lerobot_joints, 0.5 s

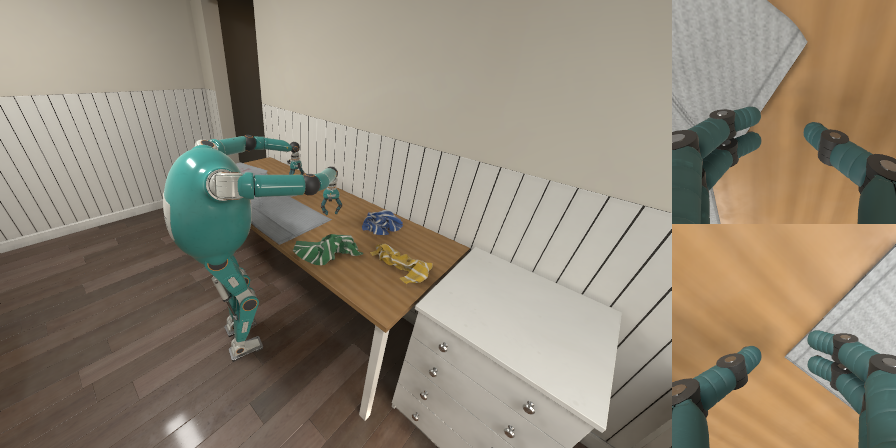R joints 87 34 -79 62 87 -80 -101, 577 -125 880, 4 -3 -100, -83 55 -5, 37, tips 0 -27 145, 12 27 146, -12 27 146. L joints 80 53 -77 48 -85 76 23, 603 377 881, 5 -2 -100, 98 21 5, 34, tips 0 25 144, 12 -27 146, -12 -26 146. Torso joints 486. Base. Camera -194 -1309 1666, 48 70 -52, 84 -54 5
{"right_j1.pos": 87.0, "right_j2.pos": 34.1, "right_j3.pos": -79.4, "right_j4.pos": 61.7, "right_j5.pos": 87.2, "right_j6.pos": -79.9, "right_j7.pos": -101.1, "right_grip.pos": 29, "right_thumb_x.pos": 0.0, "right_thumb_y.pos": -27.3, "right_thumb_z.pos": 145.0, "right_index_x.pos": 11.5, "right_index_y.pos": 26.9, "right_index_z.pos": 146.4, "right_middle_x.pos": -11.5, "right_middle_y.pos": 27.1, "right_middle_z.pos": 146.2, "left_j1.pos": 79.8, "left_j2.pos": 53.1, "left_j3.pos": -77.1, "left_j4.pos": 48.4, "left_j5.pos": -84.9, "left_j6.pos": 76.1, "left_j7.pos": 23.2, "left_grip.pos": 27, "left_thumb_x.pos": 0.0, "left_thumb_y.pos": 24.8, "left_thumb_z.pos": 144.4, "left_index_x.pos": 11.5, "left_index_y.pos": -26.6, "left_index_z.pos": 145.9, "left_middle_x.pos": -11.5, "left_middle_y.pos": -26.2, "left_middle_z.pos": 145.9, "t1.pos": 485.9, "forward.pos": 0.0, "left.pos": 0.0, "turn_left.pos": 0.0}

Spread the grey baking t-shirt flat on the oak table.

{"right_j1.pos": 85.7, "right_j2.pos": 26.6, "right_j3.pos": -78.7, "right_j4.pos": 53.3, "right_j5.pos": 87.4, "right_j6.pos": -79.0, "right_j7.pos": -104.9, "right_grip.pos": 26, "right_thumb_x.pos": 0.0, "right_thumb_y.pos": -27.1, "right_thumb_z.pos": 144.9, "right_index_x.pos": 11.5, "right_index_y.pos": 26.2, "right_index_z.pos": 146.5, "right_middle_x.pos": -11.5, "right_middle_y.pos": 25.3, "right_middle_z.pos": 147.2, "left_j1.pos": 76.7, "left_j2.pos": 52.9, "left_j3.pos": -77.2, "left_j4.pos": 40.9, "left_j5.pos": -83.5, "left_j6.pos": 76.5, "left_j7.pos": 26.9, "left_grip.pos": 28, "left_thumb_x.pos": 0.0, "left_thumb_y.pos": 26.8, "left_thumb_z.pos": 145.6, "left_index_x.pos": 11.5, "left_index_y.pos": -25.2, "left_index_z.pos": 146.9, "left_middle_x.pos": -11.5, "left_middle_y.pos": -25.8, "left_middle_z.pos": 146.9, "t1.pos": 485.7, "forward.pos": 0.0, "left.pos": 0.0, "turn_left.pos": 0.0}
